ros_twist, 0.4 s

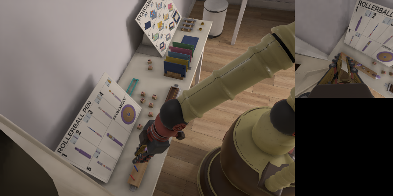R 415 404 259, 33 34 -88, 72 -69 0, 16. Camera 180 545 997, 39 -40 -83, -82 -56 -11

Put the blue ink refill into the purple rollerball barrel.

twist: {linear: {x: 0.001, y: -0.001, z: -0.064}, angular: {x: 0.00, y: 0.00, z: 0.00}}
gripper: {position: 0.016}
